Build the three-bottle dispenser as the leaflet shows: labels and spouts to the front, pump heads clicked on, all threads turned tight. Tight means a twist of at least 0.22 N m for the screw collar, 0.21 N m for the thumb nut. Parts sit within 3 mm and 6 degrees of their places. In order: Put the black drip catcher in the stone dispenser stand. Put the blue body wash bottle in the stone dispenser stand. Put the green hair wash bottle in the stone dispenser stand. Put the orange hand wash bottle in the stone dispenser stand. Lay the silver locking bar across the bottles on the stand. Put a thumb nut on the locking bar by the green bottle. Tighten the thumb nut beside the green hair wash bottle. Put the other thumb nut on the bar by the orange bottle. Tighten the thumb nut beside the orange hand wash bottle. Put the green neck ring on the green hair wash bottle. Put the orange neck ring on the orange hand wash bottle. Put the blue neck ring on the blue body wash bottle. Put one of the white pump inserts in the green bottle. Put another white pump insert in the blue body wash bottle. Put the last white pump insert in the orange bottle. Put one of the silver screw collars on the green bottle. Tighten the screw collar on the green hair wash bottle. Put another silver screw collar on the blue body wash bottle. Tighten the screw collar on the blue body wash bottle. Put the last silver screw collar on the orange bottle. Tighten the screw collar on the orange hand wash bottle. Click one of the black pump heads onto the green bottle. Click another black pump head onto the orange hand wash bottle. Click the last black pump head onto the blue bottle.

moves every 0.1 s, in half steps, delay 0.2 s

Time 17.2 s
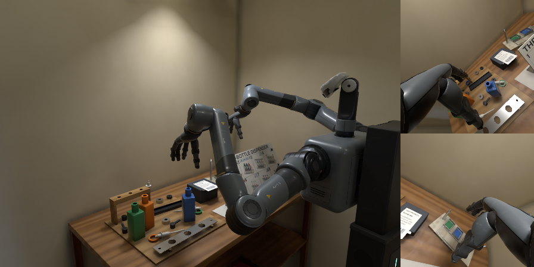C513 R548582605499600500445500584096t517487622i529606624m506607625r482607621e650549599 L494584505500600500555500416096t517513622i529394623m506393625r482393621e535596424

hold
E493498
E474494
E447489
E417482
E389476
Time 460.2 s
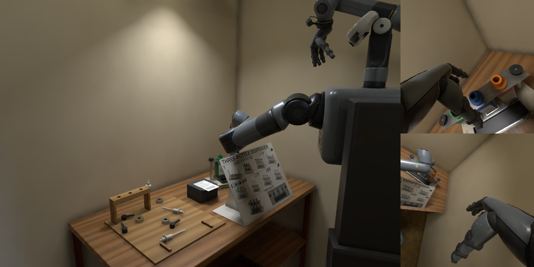C513 R640488563535592482490522597096t517487622i529606623m506607625r482607621e701466508 L553611637501600499535498406070t517512622i529395624m506457579r487460566e538570527

L490460492500510507500t500490502i499510501m500500499
L477452484501520509500t500489501i499510500
L462470470501528509500t500489501i499507499
L450488463501532509500i499507499
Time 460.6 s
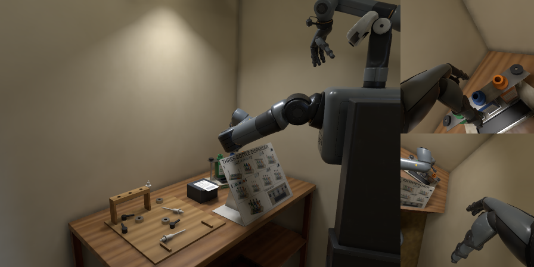C513 R641488563535592482490522597096t517487622i529606623m506607625r482607621e701466508 L552607637498600499532499405063t517509623i528403626m506456575r487460566e536568527

L447500463503534508500i499510500e465472446
L447508463503534508500t500496499i499511500
L448512460503534508500t500492499i499511500
L448516457503534508500t500491500i499511500
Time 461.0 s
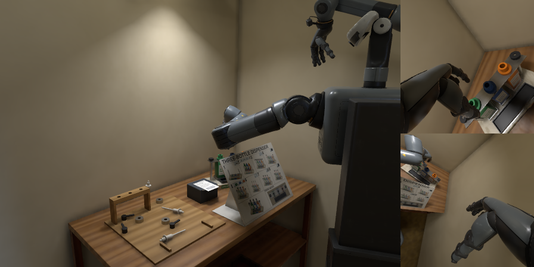C513 R640488563535592482490522597096t517487622i529606623m506607625r482607621e701466508 L542603629491600502508502400046t517497624i527414625m506456575r487460566e529562517

L446518454504534509500t500491500i499512500
L444522450505534508500t500491500i499512500
L444526446505534508500t500492500i500507500
L440530441507534510500t500491500i500504500
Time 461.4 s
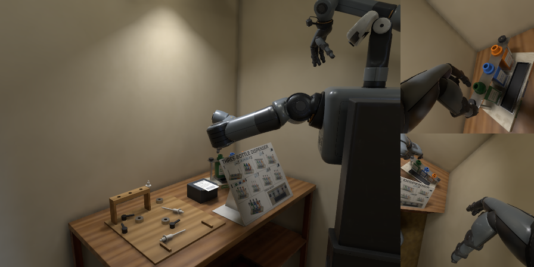C513 R641488563535592482490522597096t517487622i529606623m506607625r482607621e701466508 L530606620486599508482505402029t517488624i526429625m506456575r487460566e524558504

L439534435508532509500t500489500
L440536429508530509500t500499499i500503499
L441536424511528510500t500495499i499506498m500500498r500500499
L446536420511522510500t500495500i500499500m500500499r500500501
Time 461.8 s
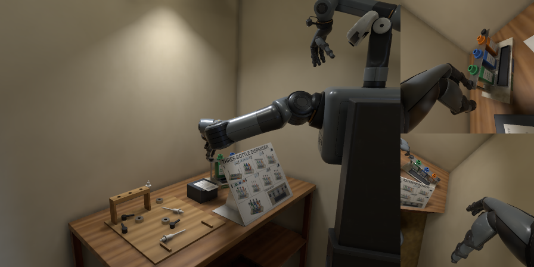C513 R640488563535592482490522597096t517487622i529606623m506607625r482607621e701466508 L517612608482597518458509410014t517477624i525436625m506456575r487460566e522556491

L450540416511516510500t500495500i500501500r500499500
L456540414510512508500t501493498i500505498m500500498r500500498
L461538411512506507500t500499500i500499500m500500501r500500501
L468538409512500507500i500496501r500500501
